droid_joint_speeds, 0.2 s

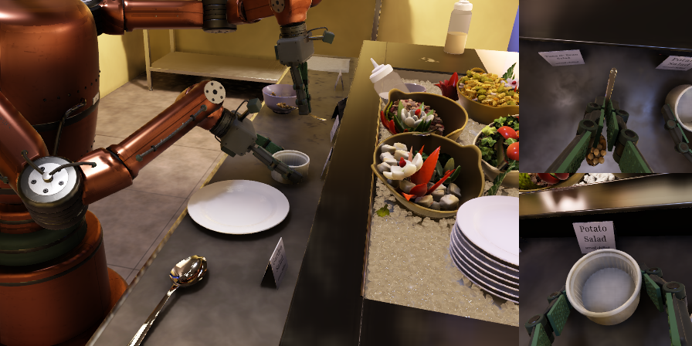R joints 63 38 -41 101 -150 67 41, 755 -4 26, 76 29 -58, 36 -93 0, 87. L joints 88 47 -49 68 -107 98 24, 755 170 113, 21 -1 -98, -19 -98 -4, 6. Torso joints 234. Camera 923 -1033 555, -20 86 -47, 97 24 3

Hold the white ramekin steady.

[0.00, 0.00, 0.00, 0.00, 0.00, 0.00, 0.00, 0.43, 0.22, -0.44, -0.10, -0.37, -0.21, -0.06, 0.59, 1.00, 0.000]
